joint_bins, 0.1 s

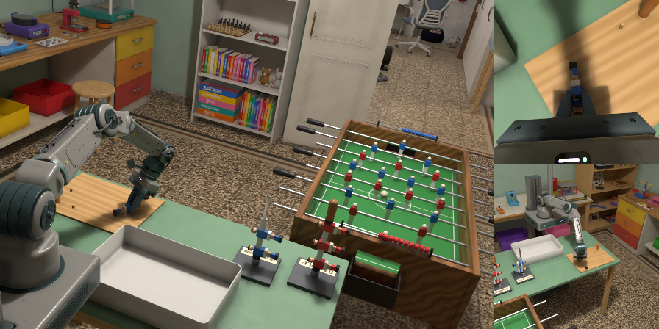R joints -7 77 -27 58 41 81 10, 629 6 33, -40 29 -87, 58 82 1, 17. Torso joints 575. Base. Camera -711 -593 1011, 87 14 -46, 24 -96 15

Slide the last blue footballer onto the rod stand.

126 120 125 134 124 130 121 0 128 128 128 128
